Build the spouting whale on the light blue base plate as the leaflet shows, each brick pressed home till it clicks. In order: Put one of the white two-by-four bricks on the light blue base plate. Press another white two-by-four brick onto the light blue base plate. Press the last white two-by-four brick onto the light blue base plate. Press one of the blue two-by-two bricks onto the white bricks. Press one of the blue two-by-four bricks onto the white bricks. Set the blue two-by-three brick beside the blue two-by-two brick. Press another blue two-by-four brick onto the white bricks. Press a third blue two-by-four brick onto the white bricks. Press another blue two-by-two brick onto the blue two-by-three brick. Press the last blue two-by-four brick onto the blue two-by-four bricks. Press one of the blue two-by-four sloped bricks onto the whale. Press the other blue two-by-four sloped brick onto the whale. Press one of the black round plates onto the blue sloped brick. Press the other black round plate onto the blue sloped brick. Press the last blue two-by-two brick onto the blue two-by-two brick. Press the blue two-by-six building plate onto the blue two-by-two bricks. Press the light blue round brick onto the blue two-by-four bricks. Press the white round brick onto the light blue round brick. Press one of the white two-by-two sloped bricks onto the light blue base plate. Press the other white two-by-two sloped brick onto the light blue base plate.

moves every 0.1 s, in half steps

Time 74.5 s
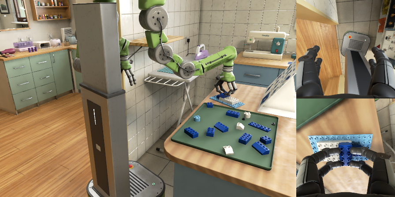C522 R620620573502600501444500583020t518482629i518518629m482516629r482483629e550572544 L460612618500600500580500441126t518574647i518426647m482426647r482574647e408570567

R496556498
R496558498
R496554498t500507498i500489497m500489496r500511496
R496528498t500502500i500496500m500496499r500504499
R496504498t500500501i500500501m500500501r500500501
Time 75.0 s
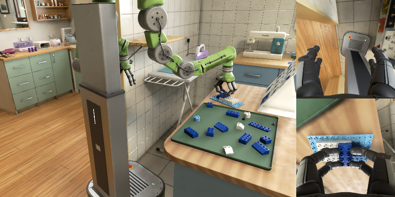C522 R620621573502600500444501583020t519481628i518517628m482516628r482482629e550572544 L460612618500600500580500441126t518574647i518426647m482426647r482574647e408571567

R496498498t500499501i500501501m500501501r500499501
Rt500498500i500502500m500503500
Rt500497500i500503500m500503500r500497500
Rt500494501i500506501m500508501r500493501
Rt500496501r500492501
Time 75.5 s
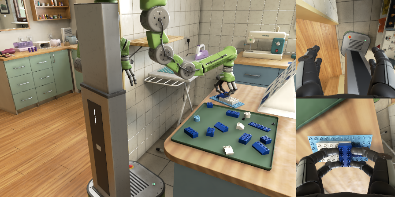C522 R619621573500600500444500583027t519477629i518520629m482520629r482480629e549572544 L461612618500600500580500441126t518574647i518426647m482426647r482574647e408571567

Ri500504502m500505502r500493502
Rt500499501i500503501m500503501r500497501
R500498500t500503501i500498501m500498501r500502501
R502494498t500505500i500498500m500498500r500502499
R502492496t500507499i500494498m500494498r500506498
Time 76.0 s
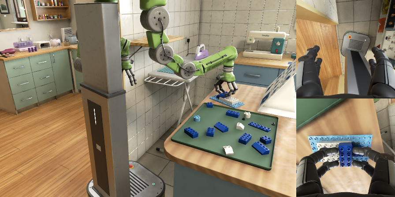C522 R620620572500600500444500583029t519477630i518523630m482523630r482475630e550572544 L461612618500600500580500441126t518574647i518426647m482426647r482574647e408571567

Rt500504500i500496500m500496500r500504500
R500500500t500507501i500492501m500492501r500509501
Rt500500501i500499501m500499501r500503501
R498500500t500500499i500496498m500496498r500504498
Rt500501497i500495497m500496497r500503497
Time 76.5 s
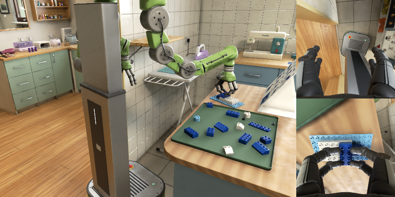C522 R620620572500600500444500583020t519482631i518518631m482517630r482482630e550571544 L461612618500600500580500441126t518574647i518426647m482426647r482574647e408571567

Rt500503498i500494498m500495498r500504498
R498498498t500504499
R496490500i500493498m500494498r500505498
R496482502t500505498i500492497r500506498
Rt500506497m500493497r500507497
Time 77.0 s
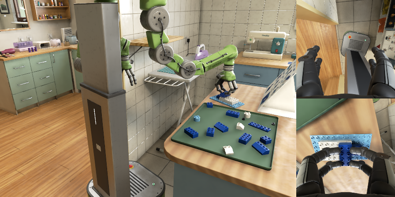C522 R620618572500600500444500583019t519482631i518517630m482516630r482483630e550571544 L461612618500600500580500441126t518574647i518426647m482426647r482574647e408571567

R498494500i500491496m500492497r500508497
R498498500
Rt500507496i500490495m500491496r500508496
hold
R498502500
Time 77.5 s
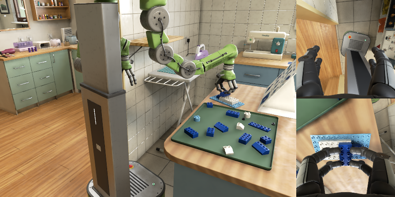C522 R620618573500600500444500583019t519482630i518517630m482516630r482483630e550571544 L461612618500600500580500441126t518574647i518426647m482426647r482574647e408571567

R498508502
R498508502
R496508500
R496504500
hold
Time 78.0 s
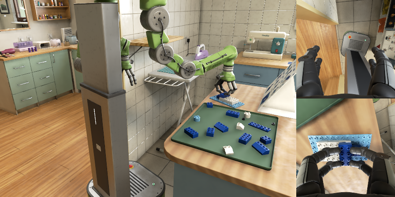C522 R620620573500600500444500583019t519482630i518517630m482516630r482483630e550572544 L461612618500600500580500441126t518574647i518426647m482426647r482574647e408571567

R498500500
R498500498
hold
R500500498
R500502500
Ri500489494m500491495r500509496
R496502500
R496504500t500508496i500487493m500489494r500510495
R496512500t500509495i500486492m500488493r500512494
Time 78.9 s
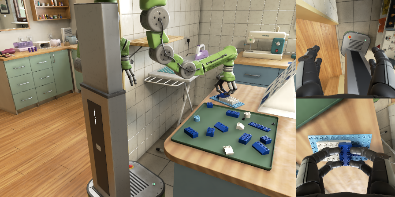C522 R620620573500600500444500583019t519482630i518517630m482516630r482483630e550572544 L461612618500600500580500441126t518574647i518426647m482426647r482574647e408571567

R498520500t500510495m500487493
R498528500
R498538500t500509496
R498544500
R498550498
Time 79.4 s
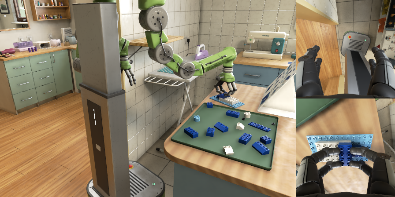C522 R620622573502600501444501583020t519481628i518517628m482516629r482483629e550572544 L460612618500600500580500441126t518574647i518426647m482426647r482574647e408570567

R498550498
R498546498t500507498i500489496m500490496r500510496
R498522498t500503500i500496500m500496499r500504499
R498496498t500500501i500500501m500500501r500500501
R498492498t500499501i500501501m500501501r500499501
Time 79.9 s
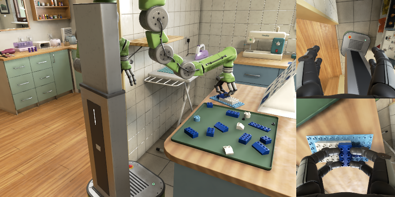C522 R620622573500600500444500583021t519481628i518518628m482516629r482483629e550572544 L461612618500600500580500441126t518574647i518426647m482426647r482574647e408571567

Rt500497500i500502500m500502500r500498500
R494494498t500496500i500503500m500503500r500497500
Rt500496500i500505500m500507500r500495500
R496496500t500497501i500505501m500507501r500495501
Rr500496501
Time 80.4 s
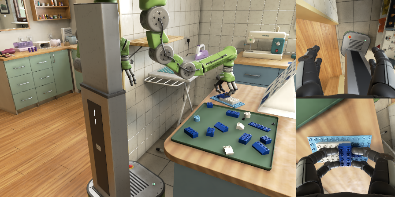C522 R620621573500600500444500583030t519476629i518522629m482522629r482478629e550572544 L461612618500600500580500441126t518574647i518426647m482426647r482574647e408571566

Rt500498501i500503501m500503501r500497501
R500502502t500499501i500502501
Rm500501501
Ri500501501
hold
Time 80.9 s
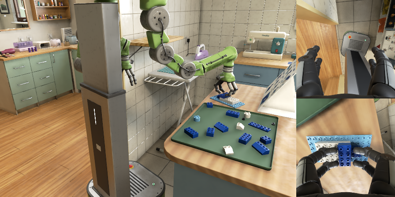C522 R620621573500600500444500583035t519474630i518525630m482525631r482475630e550572544 L461612618500600500580500441126t518574647i518426647m482426647r482574647e408571567

hold
R494488490500494500500t500501500m500499500
R489480476500488500500t500504499i500495498m500495498r500504499
R477482455500486500500t500502500i500498500m500498500r500502500
R466486433500484500500i500497499m500497499r500503499
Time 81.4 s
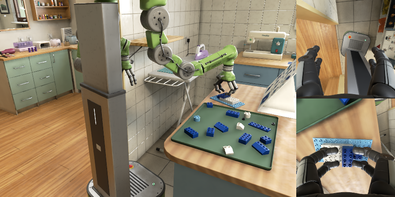C522 R618618568500600500438500578030t519477630i518523630m482523630r482477630e547572541 L461612618500600500580500441126t518574647i518426647m482426647r482574647e408571567

R458488415500484500500t500505498i500493497m500493497r500507497
R454490405500484500500t500499500i500499500m500499500r500501500
R453492401498486502500t500503499i500495499m500495499r500505499
R451494401498486502500t500499501i500503502m500503502r500497502
R451496401498484502500r500497502
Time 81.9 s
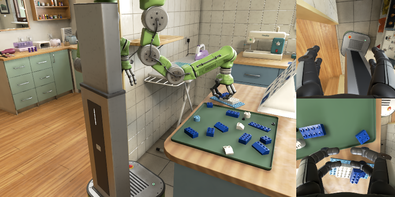C522 R607616545500600501428500570023t519479629i518519629m482518629r482482629e532575531 L461612618500600500580500441126t518574647i518426647m482426647r482574647e408571567

R453498401498484502500
R453500401498486500500
R453500401498486500500
R453502401498486502500
R453502399498484502500
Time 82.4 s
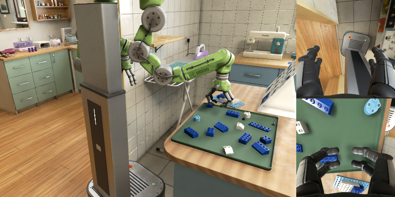C522 R593615515500600501418500558027t519479630i518522630m482522630r482478631e519574525 L461612618500600500580500441126t518574647i518426647m482426647r482574647e408571567

R453504399498484500500
R453506401498486500500
R453508401498486502500
R453510401498484502500
R454512405498484500500
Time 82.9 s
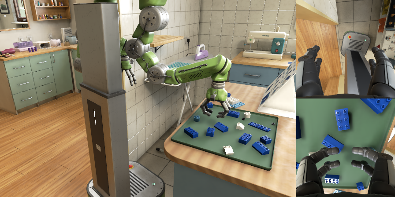C522 R580617488500600501411500545027t519479630i518522630m482522630r482478631e514573524 L461612618500600500580500441126t518574647i518426647m482426647r482574647e408571567

R458514415498486500500
R468514433498488502500
R479514451498490502500
R489508476498494500500
hold
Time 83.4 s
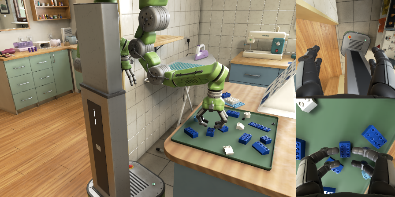C522 R572621472500600501407500536027t519479630i518522630m482522630r482478631e515573522 L461612618500600500580500441126t518574647i518426647m482426647r482574647e408571567

R498500500
hold
R500500502
R502510500e500496500 Le500502500
R502522498
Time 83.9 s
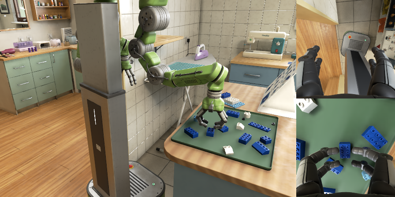C522 R572622472500600500407500536027t519479630i518522630m482522630r482478631e515572522 L461612618500600500580500441126t518574647i518426647m482426647r482574647e408571567

R500522500
R500516500
R500510500
R500508502t500503500i500498500m500498500r500503500
R500504502t500506500i500492500m500492500r500508500
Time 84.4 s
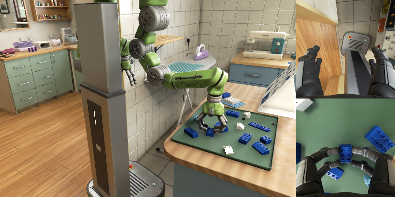C522 R572626472500600500407500536026t519479630i518522630m482521630r482478631e515574522 L461612618500600500580500441126t518574647i518426647m482426647r482574647e408571567

R500502500i500490500m500490500r500510500
Ri500495500m500495500r500505500
R498502502t500500499i500497498m500497498r500503498
Rt500504497i500492495m500492495r500509495
Rt500507495i500487492m500487492r500514491
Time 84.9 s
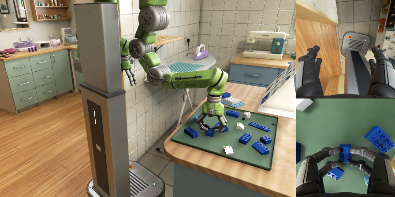C522 R572626472500600500407500536019t519482630i518517631m482517631r482482631e515574522 L461612618500600500580500441126t518574647i518426647m482426647r482574647e408571567

R500498500t500508495i500486492m500486492r500516491
R500484500
R502464502500498500500
R510450510500490500500
R523442523500482500500
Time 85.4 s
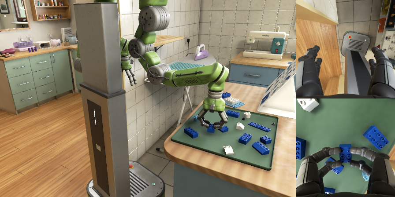C522 R573620473500600500405500533019t519482630i518517631m482517631r482482631e515571521 L461612618500600500580500441126t518574647i518426647m482426647r482574647e408571567

R543446547500478500500
R556456569500476500500
R560466584500478502500
R556472591502478500500
R552478593502478498500
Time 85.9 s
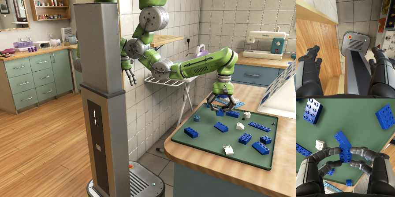C522 R587608491500600499401500512019t519482630i518517631m482517631r482482631e520566522 L461612618500600500580500441126t518574647i518426647m482426647r482574647e408571567

R550482597502478500500
R547484599502478500500
R543488599502476498500
R541490599500476498500
R539492601502478500500
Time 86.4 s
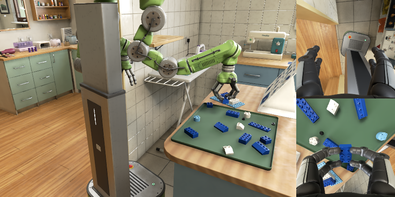C522 R600604519500600499401500490019t519482630i518517631m482517631r482482631e527564525 L461612618500600500580500441126t518574647i518426647m482426647r482574647e408571567

R537494603502478500500
R537496605502478498500
R535498605502478498500
R531498605502478500500
R529500605502478500500
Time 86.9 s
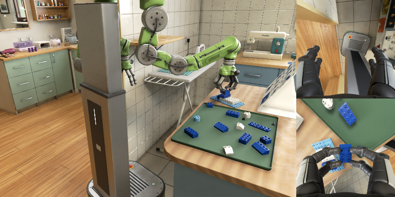C522 R610604547499600499405499469019t519482630i518517631m482517631r482482631e538562533 L461612618500600500580500441126t518574647i518426647m482426647r482574647e408571567

R527502605502478498500
R521506607502476498500
R515510604502476498500
R506516596502478498500
R496522582502480498500
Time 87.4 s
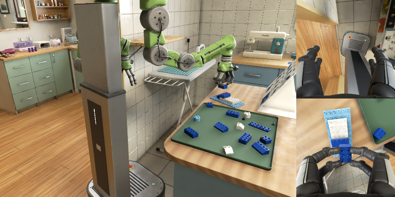C522 R616606576499600499414499449019t519482630i518517631m482517631r482482631e548561545 L461612618500600500580500441126t518574647i518426647m482426647r482574647e408571567

R495534548502488498500
R498540514
R498528498502500500500
hold
hold
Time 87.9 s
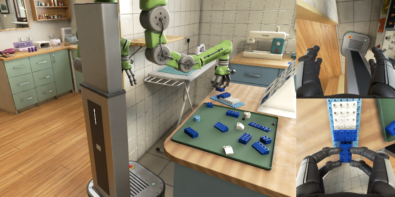C522 R615613583499600500417499444019t519482630i518517631m482517631r482482631e548564548 L461612618500600500580500441126t518574647i518426647m482426647r482574647e408571567

hold
hold
R498498498
R498498496
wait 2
R498498498
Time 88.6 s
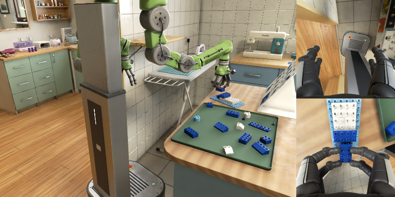C522 R615613582500600500417500444019t519482630i518517631m482517631r482482631e548564547 L461612618500600500580500441126t518574647i518426647m482426647r482574647e408571567

hold
hold
R500510498
R500520496
R500520496
R500514500
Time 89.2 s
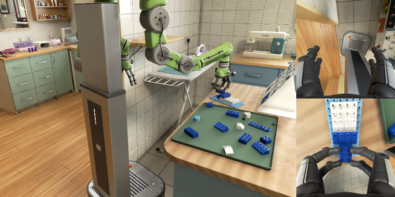C522 R615617581499600500417499444019t519482630i518517631m482517631r482482631e548565547 L461612618500600500580500441126t518574647i518426647m482426647r482574647e408571567

R500510500
R498506500
R498506498
R498506496
R498504498
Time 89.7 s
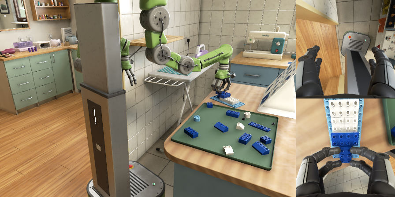C522 R616619581500600500417500444019t519482630i518517631m482517631r482482631e548566547 L461612618500600500580500441126t518574647i518426647m482426647r482574647e408571567

R496502498
R498500498
R500500498
hold
R500500500
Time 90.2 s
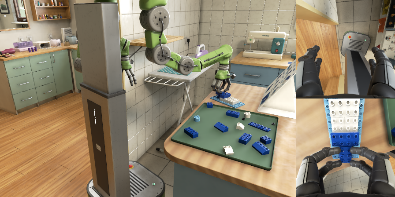C522 R616620581500600500417500444019t519482630i518517631m482517631r482482631e548567547 L461612618500600500580500441126t518574647i518426647m482426647r482574647e408571567

R498500502
hold
R496502498
R496504496t499507496i501485491m501485492r501515492
R498510498
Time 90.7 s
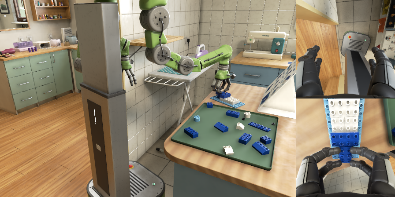C522 R616620581500600500417500444019t519482630i518517630m482517631r482482631e547567547 L461612618500600500580500441126t518574647i518426647m482426647r482574647e408571567

R498520498
R496530498
R496534498i501486493
R496536498
R496532498t500507497i500489496m500489495r500512495
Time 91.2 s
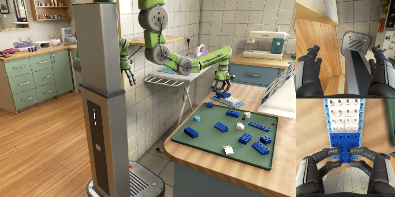C522 R616621581501600501417502444020t518481629i518517629m482518629r482482629e547568547 L460612618500600500580500441126t518574647i518426647m482426647r482574647e408571567

R498516498t500502499i500496499m500496499r500505499
R498498498t500500501i500500501m500500501r500500501
R498494498t500499500i500501500m500501500r500499500
Rt500498500i500502500m500502500r500498500
R498496500t500497500i500503500m500503500r500497500
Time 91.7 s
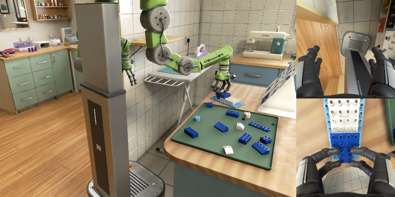C522 R616621581499600500417499444023t518480629i518518629m482519630r482480630e547567547 L461612618500600500580500441126t518574647i518426647m482426647r482574647e408571567

Rt500495500i500506500m500507500r500494500
Rt500496501i500506501m500506501
Rt500497501r500496501
hold
R498496498t500503500i500498500m500498500r500502500
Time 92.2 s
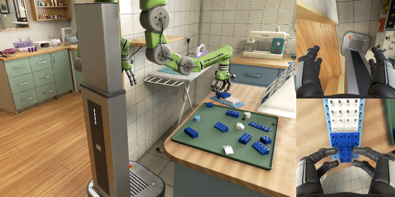C522 R616621581500600500417500444034t518475630i518524630m482525631r482475631e548567547 L461612618500600500580500441126t518574647i518426647m482426647r482574647e408571567

R498486492t500505499m500497499
R498474484t500507498i500493498m500493497r500507497
R493474460t501500500i500499500m500499500r500501500
R488482432500502500500t500502499i500495498m500494498r500506498
R478488411t500498502i500502502m500502502r500499502
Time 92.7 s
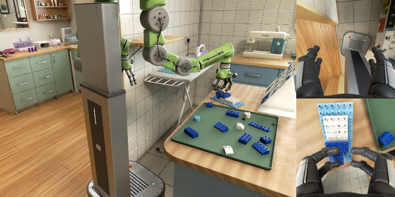C522 R614616570500600500417500445023t518480629i518519629m482519629r482481629e545567542 L461612618500600500580500441126t518574647i518426647m482426647r482574647e408571567

R469490401500502500500t500498501
R461492401
R457494401498502500500
R452496403498502502500i500501500r500499500
R450496405498502502500
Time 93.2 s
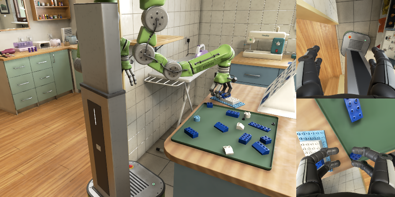C522 R603614543500600501416501446028t519478630i518522631m482522631r482478631e530569531 L461612618500600500580500441126t518574647i518426647m482426647r482574647e408571567

R450496405
R448498405498502502500
R446500405
R444502407498502500500
R444502409
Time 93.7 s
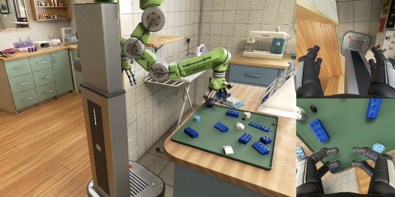C522 R588614517501600500415501448029t519478630i518522631m482522631r482478631e515569526 L461612618500600500580500441126t518574647i518426647m482426647r482574647e408571567

R442502408498502502500
R440504408
R440506410498502502500
R438508412
R436510412498502502500
